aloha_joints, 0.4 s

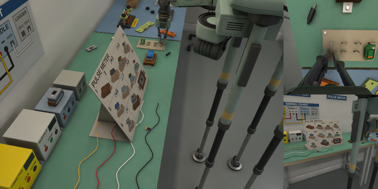R joints 115 100 -94 114 -82 82 88, 464 -384 788, 0 0 -100, 100 1 0, 14. Torso joints 601. Base. Camera 330 922 1550, 14 -72 -68, -98 -20 1
[2.004, 1.748, -1.649, 1.987, -1.439, 1.429, 1.530, 0.12, 0.601, 0.000, 0.000, 0.000]

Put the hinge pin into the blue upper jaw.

[2.006, 1.748, -1.649, 1.989, -1.440, 1.429, 1.530, 0.00, 0.601, 0.000, 0.000, 0.000]
